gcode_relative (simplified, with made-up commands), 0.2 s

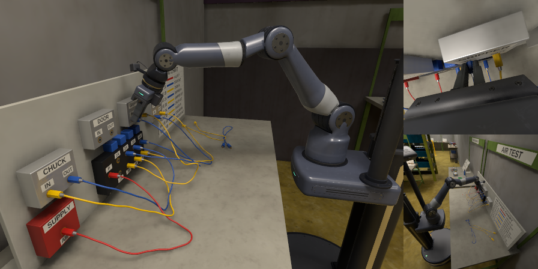R 725 244 222, 51 0 -86, 1 -100 0, 13. Base. Camera 347 935 458, 20 -91 -37, -98 -22 0

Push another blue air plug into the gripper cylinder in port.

G91 G1 X0.9 Y-0.4 Z0.0 A-0.1 B0.0 C0.2 S26.7
